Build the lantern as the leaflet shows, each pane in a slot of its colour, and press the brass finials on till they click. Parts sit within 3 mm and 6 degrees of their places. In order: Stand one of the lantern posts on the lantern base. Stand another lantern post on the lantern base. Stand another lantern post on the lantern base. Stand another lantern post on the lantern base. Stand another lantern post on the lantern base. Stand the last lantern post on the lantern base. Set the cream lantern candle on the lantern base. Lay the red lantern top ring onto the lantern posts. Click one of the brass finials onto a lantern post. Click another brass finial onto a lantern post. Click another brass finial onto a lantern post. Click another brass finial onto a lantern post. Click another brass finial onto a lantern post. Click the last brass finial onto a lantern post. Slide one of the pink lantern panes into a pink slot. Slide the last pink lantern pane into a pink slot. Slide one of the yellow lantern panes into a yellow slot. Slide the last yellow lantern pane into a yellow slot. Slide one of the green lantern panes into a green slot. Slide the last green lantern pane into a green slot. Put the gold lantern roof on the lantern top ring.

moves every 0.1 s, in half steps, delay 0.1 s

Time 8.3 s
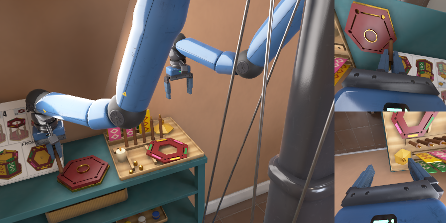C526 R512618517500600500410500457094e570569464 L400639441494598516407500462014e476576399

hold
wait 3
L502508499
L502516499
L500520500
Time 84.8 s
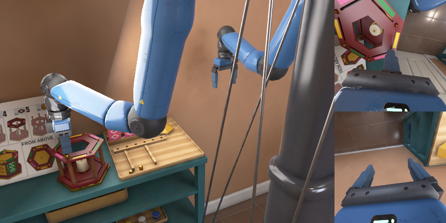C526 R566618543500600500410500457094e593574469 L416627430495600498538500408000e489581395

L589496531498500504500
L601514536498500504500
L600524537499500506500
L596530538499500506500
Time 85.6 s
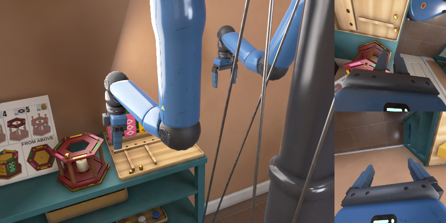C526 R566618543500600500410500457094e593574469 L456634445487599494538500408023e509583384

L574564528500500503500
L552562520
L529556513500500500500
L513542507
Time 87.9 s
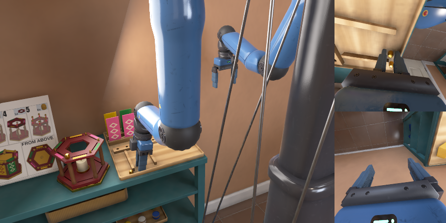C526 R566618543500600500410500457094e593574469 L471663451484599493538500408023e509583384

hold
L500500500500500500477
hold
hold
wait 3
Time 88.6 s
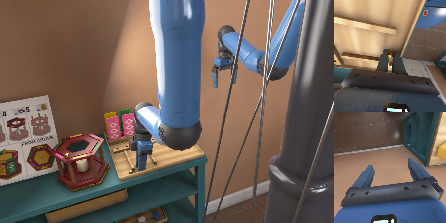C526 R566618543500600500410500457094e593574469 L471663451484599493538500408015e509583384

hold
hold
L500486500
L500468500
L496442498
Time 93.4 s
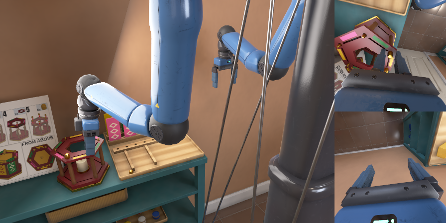C526 R566618543500600500410500457094e593574469 L432631436484598493538500407028e503583390

L517472505500520500522
L522486508500528500500
L525500508502534499500
L528510509502538499500
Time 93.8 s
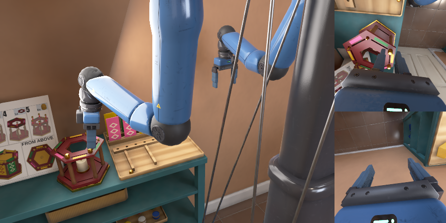C526 R566618543500600500410500457094e593574469 L435626437483598496524500403028e504583389

L528514509500538500500
L528516509499536498500
L526516510499536498500
L528516509500536500500
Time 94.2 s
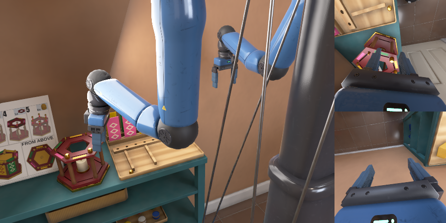C526 R566618543500600500410500457094e593574469 L441628439484599501496500400050e508583385

L528516509502536499500
L528516509502536499500
L528516509499536498500
L528516509499536498500
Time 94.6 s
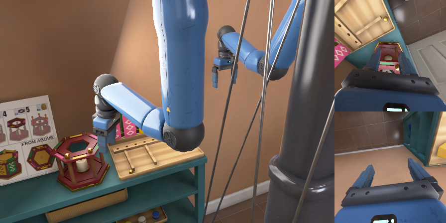C526 R566618543500600500410500457094e593574469 L447632441485599505468500405050e512583382

L528516509500536500500
L528516509500536500500
L528514509500538497500
L529516507500538497500
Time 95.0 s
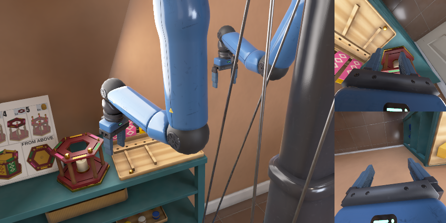C526 R566618543500600500410500457094e593574469 L453636443487599508443500418050e514583379

L529516507500536500500
L526518507500536500500
L528520509500536500500
L528526509500534500500
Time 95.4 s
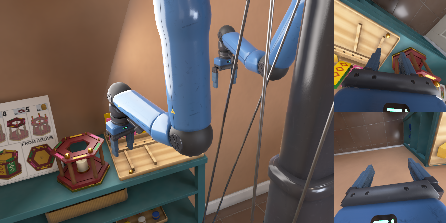C526 R566618543500600500410500457094e593574469 L459639445491599511422500437050e515582377

L526532507499532498500
L519538505499526498500
L514542504500518500500
L507534502500510500500
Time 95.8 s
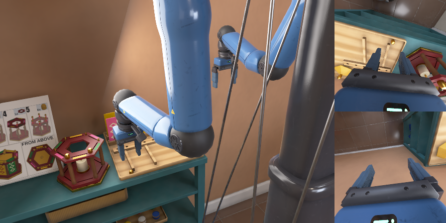C526 R566618543500600500410500457094e593574469 L465646447494599512410500457050e516582375

L503524500
L500516500
L502510499
hold
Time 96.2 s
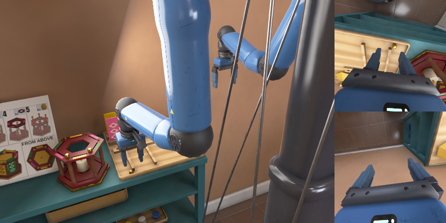C526 R566618543500600500410500457094e593574469 L466653447495599512408500461050e515582376

hold
hold
hold
L500500500500502500500
hold
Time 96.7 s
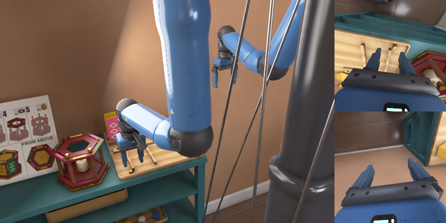C526 R566618543500600500410500457094e593574469 L466653447495599513408500461050e515582376

hold
L500512500
L500526500
L500534500
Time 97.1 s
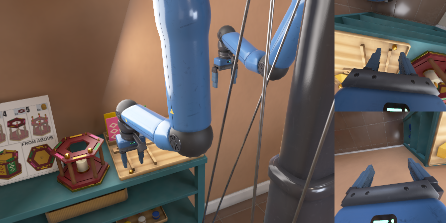C526 R566618543500600500410500457094e593574469 L466655447495599512407500462050e515582376

L500534500
L500528500
L500520500
L500512500
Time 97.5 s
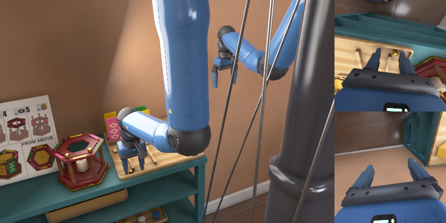C526 R566618543500600500410500457094e593574469 L466662447495599512407500462050e514583377

L500506500
hold
hold
L500500500500502500460
L500500500500502500460
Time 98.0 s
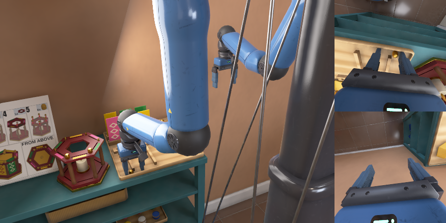C526 R566618543500600500410500457094e593574469 L466663447495599513407500462050e514583378

L500500500500500500460
hold
hold
L500500500500500500460
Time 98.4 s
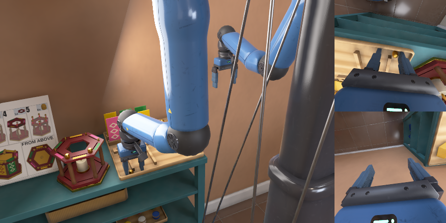C526 R566618543500600500410500457094e593574469 L466663447495599513407500463040e514583378

hold
hold
hold
hold
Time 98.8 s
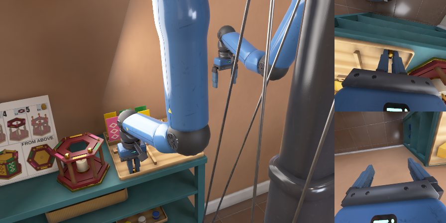C526 R566618543500600500410500457094e593574469 L466663447495599513407500463015e514583378

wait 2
L500484497
L499464498
L494436502
L490414503
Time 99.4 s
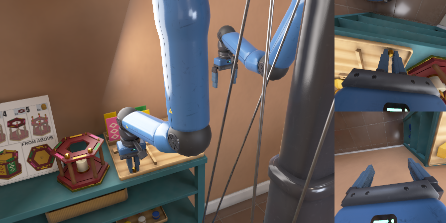C526 R566618543500600500410500457094e593574469 L465660447495599513407500463015e515583377

L477406506
L460408512
L441418517500500500500
L427432521
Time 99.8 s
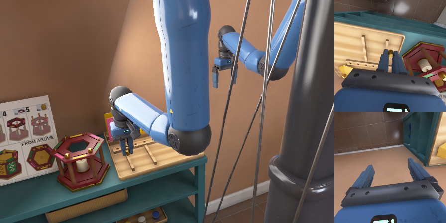C526 R566618543500600500410500457094e593574469 L462643448495599513407500463015e514583379

L416450524
L416464524
L431474520
L449484513
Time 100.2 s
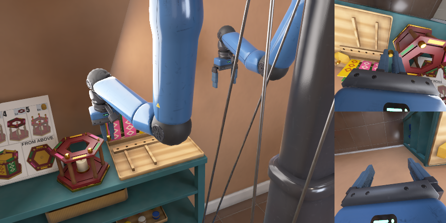C526 R566618543500600500410500457094e593574469 L443628453495599513407500463015e503583391

L465494508
L477500506
L490504503
L497504503
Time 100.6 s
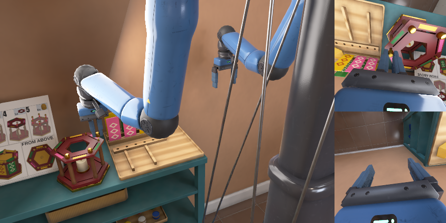C526 R566618543500600500410500457094e593574469 L434627456495599513407500463015e496582396

hold
L500500500
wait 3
L503506500
L503512500
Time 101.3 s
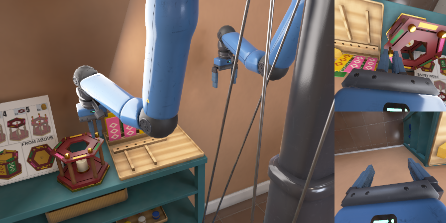C526 R566618543500600500410500457094e593574469 L434627456495599513407500463015e496582396

L503516500
L501520502
L500522500
L500524500
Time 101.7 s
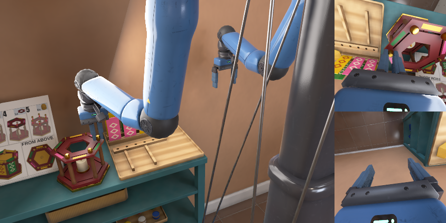C526 R566618543500600500410500457094e593574469 L434631456495599513407500463015e497582396

L502528499
L500532497
L500530497
hold
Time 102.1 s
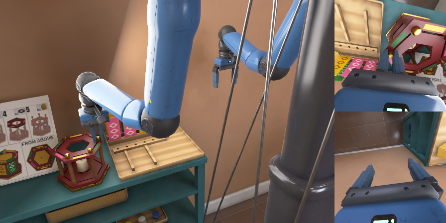C526 R567617543500600500410500457094e593574469 L434632456494599514407499463015e497581396

hold
L500522500
L500516500
L500510497
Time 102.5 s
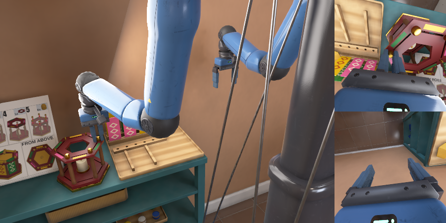C526 R567618543500600500410500457094e593574469 L434632456494599513407499463015e497582396

L500504497499500498513
L502502499
L500502500500500500500
hold
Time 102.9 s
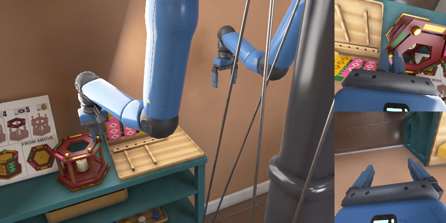C526 R566618543500600500410500457094e593574469 L434632456495599513407500463015e497582396

hold
hold
L500500500
L502486499
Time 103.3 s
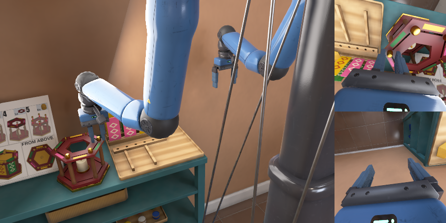C526 R566618543500600500410500457094e593574469 L434632456495599513407500463028e497582396

L507470499
L527462499
L553466498500500500522
L581492498
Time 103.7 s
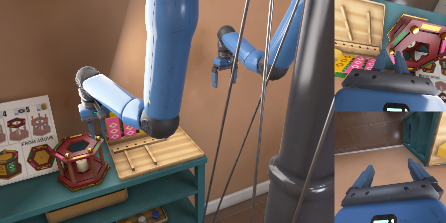C526 R566618543500600500410500457094e593574469 L437627456495599513407500463028e498582395

L597520499
L601540498
L598548497
L595552500
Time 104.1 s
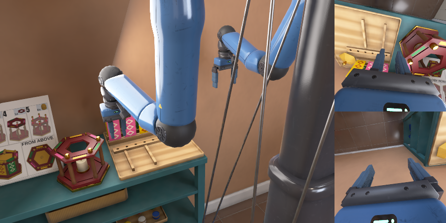C526 R566618543500600500410500457094e593574469 L457630456494599513407499463039e508583386

L592554500
L588560498
L578564498
L558558499
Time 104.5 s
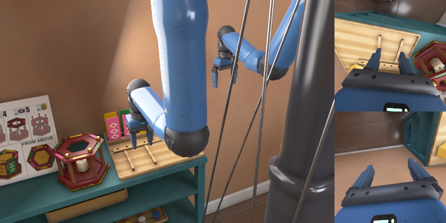C526 R566618543500600500410500457094e593574469 L477642455494599512407499463050e513582375

L538550500
L520538499
L508528501
L503518500
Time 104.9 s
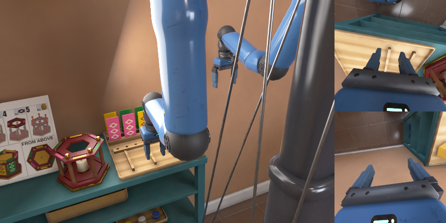C526 R566618543500600500410500457094e593574469 L486652455494599513407499463050e513582372

L500508500
L500504500
hold
hold
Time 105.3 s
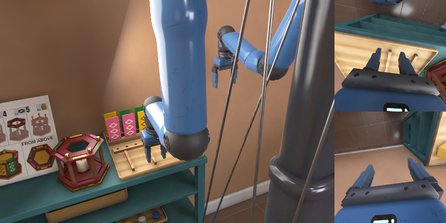C526 R566618543500600500410500457094e593574469 L487656455495599513407500463050e512582373

hold
hold
L498512501
L498524501
L500530500500498500500
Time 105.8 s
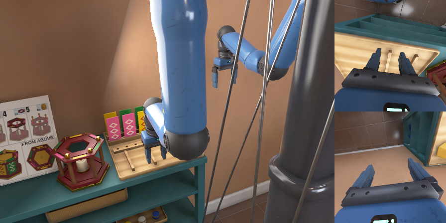C526 R566618543500600500410500457094e593574469 L486658456495599513407500463050e512582373

L500530500
L500520497
L502508493
L504502489
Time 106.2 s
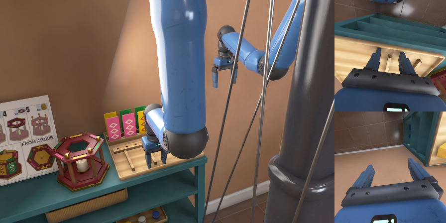C526 R566618543500600500410500457094e593574469 L486663455495599513408500462050e512582374

L504498489
L506498485
L509500480
L511500476
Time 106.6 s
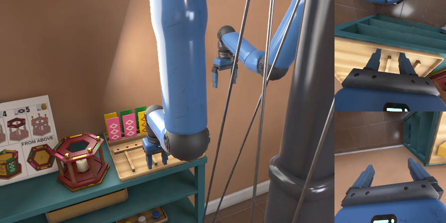C526 R566618543500600500410500457094e593574469 L487663453494599513408500462050e513582372

L510500474
L510500477
L508500481
L506500488
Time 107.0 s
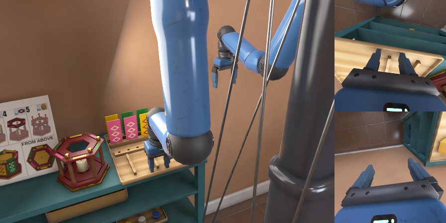C526 R566618543500600500410500457094e593574469 L490663448494599513408500462050e514581367

hold
hold
hold
hold
L500486500
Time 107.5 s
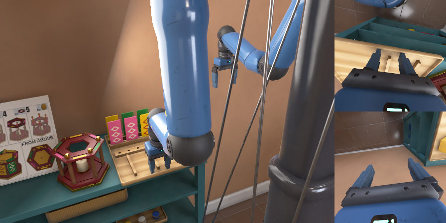C526 R566618543500600500410500457094e593574469 L490663447494599513408500462050e514581366

L498472504
L494462518
L492458532499500498480
L487452554495500497500
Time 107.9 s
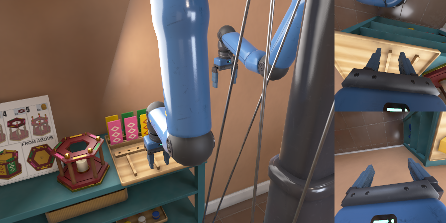C526 R566618543500600500410500457094e593574469 L489656449495599513408500462050e514581366

L481446575493500498500
L477444586493500498500
L477446586493500498500
L478446584493500498500
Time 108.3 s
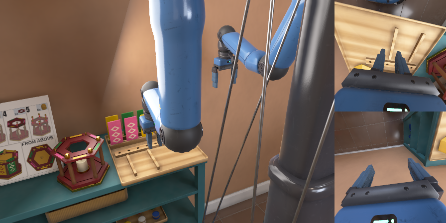C526 R566618543500600500410500457094e593574469 L485645466497600508408500462030e510583381

L478446584492500496500
L478446584492500496500
L477448586495500497500
L477448586495500497500
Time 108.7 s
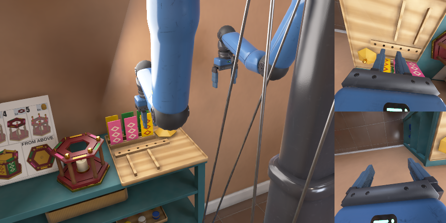C526 R566618543500600500410500457094e593574469 L480633485499600502408500462030e503581404

L477446586493500498500
L480446586493500498500
L480448586493500498500
L479450582495500497500
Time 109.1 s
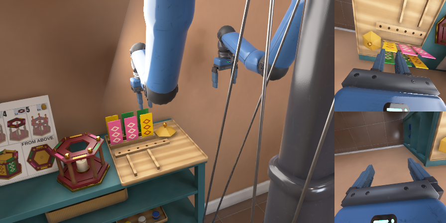C526 R566618543500600500410500457094e593574469 L475622504501600497408500462030e497572426

L479452576496500498500
L485460561496500498500
L488470546
L491480530499500498500
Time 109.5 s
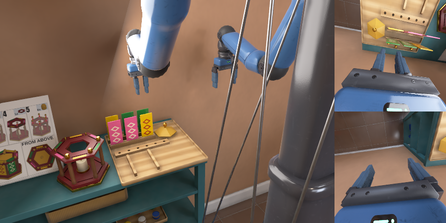C526 R566618543500600500410500457094e593574469 L471612519503600493408500462030e492558445

L495486519
L496492511500500500500
L499496506
L500498503
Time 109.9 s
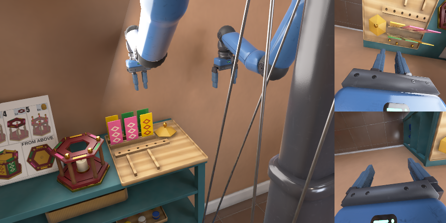C526 R566618543500600500410500457094e593574469 L470610523504600492408500462030e490552451

hold
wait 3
L500500500501500502500
hold
L501500502504500502500
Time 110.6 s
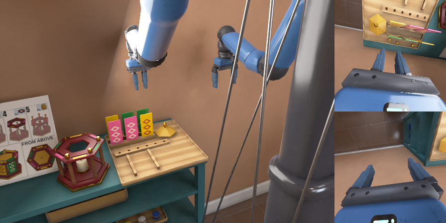C526 R566618543500600500410500457094e593574469 L470610523503600493408500462030e490552451

hold
L500498500503500500500
hold
hold
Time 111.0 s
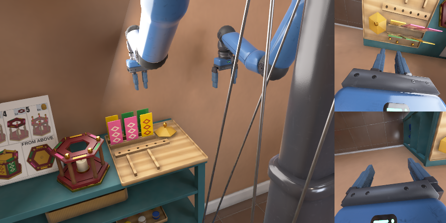C526 R566618543500600500410500457094e593574469 L470610524502600495408500462030e491553450

L500500500
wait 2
R500500500
R500506500e500506500 L500506500e500508500
R500518500e500520500 L500518500e500520500
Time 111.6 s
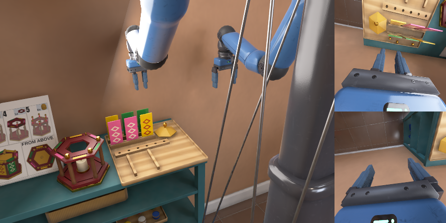C526 R566618543500600500410500457094e593574469 L470610524502600495408500462030e491553450

R500532500e500532500 L500532500e502534499
R500542500e500540500 L500542500e502540499
R500550500e500542497 L500552500e502542499
R500550500e500542497 L500550500e500542500
